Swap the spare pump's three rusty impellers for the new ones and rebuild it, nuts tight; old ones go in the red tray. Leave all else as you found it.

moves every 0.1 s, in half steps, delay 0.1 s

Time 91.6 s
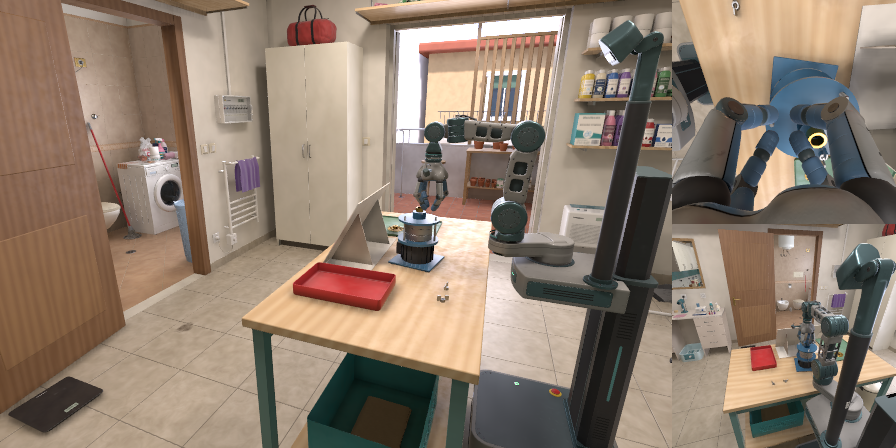C518 R584588587500600499467501594026t500478658i523500657m500523657r478500657e652526559

R485486616502500500500
R488490603
R490496582
R492498557
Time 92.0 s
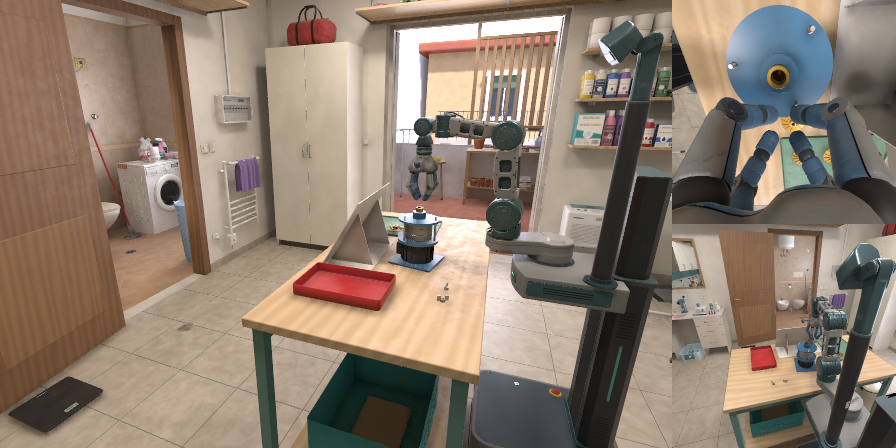C518 R581585611501600500466501594026t500478658i523500657m500523657r478500657e643526571

R496500530
hold
hold
hold
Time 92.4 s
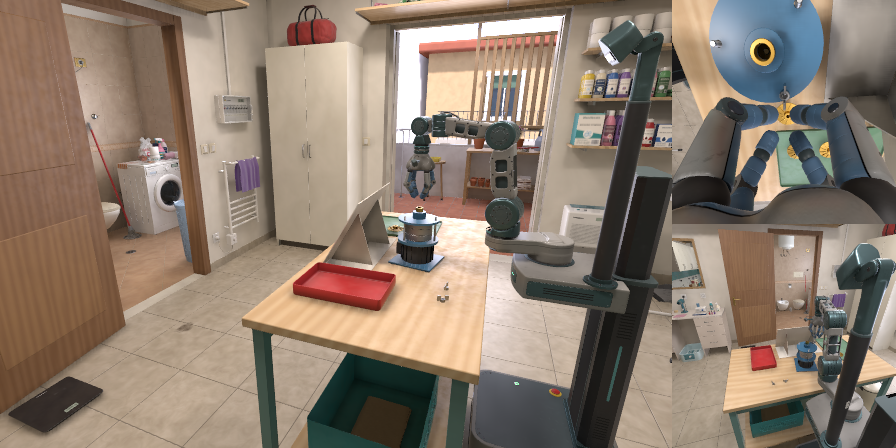C518 R581585617500600500466500594026t500478658i523500657m500523657r478500657e640526576

R493522489500496500500
R487542480500492500500
R487550480
R491548486500496500500
